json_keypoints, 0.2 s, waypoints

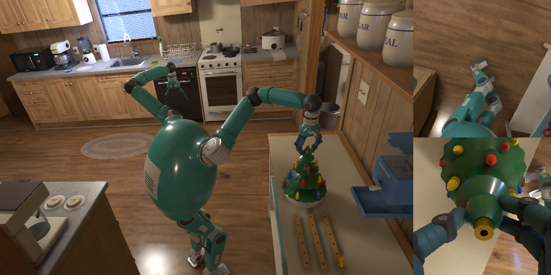R 384 -475 279, 0 0 -100, -93 36 0, 27, tips 0 -22 145, 12 23 146, -12 22 146. L 237 525 270, 0 0 -100, 89 -46 0, 126, tips 0 75 145, 12 -74 147, -12 -74 147. Base. Camera -457 -1080 1000, 42 74 -53, 83 -55 -12
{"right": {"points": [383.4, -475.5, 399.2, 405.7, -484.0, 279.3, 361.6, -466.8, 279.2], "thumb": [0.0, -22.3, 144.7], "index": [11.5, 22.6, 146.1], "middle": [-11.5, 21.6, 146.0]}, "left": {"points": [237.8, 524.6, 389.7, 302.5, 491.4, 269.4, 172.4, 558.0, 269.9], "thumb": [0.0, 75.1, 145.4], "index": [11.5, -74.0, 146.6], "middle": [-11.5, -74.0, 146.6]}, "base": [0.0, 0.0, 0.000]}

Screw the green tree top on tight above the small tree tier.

{"right": {"points": [383.2, -477.0, 399.3, 394.4, -488.4, 279.3, 372.4, -464.3, 279.4], "thumb": [0.0, -7.1, 139.3], "index": [11.5, 10.2, 142.6], "middle": [-11.5, 10.0, 142.7]}, "left": {"points": [237.6, 524.5, 389.7, 302.2, 491.4, 269.5, 172.2, 557.9, 269.9]}, "base": [0.1, 0.1, 0.000]}
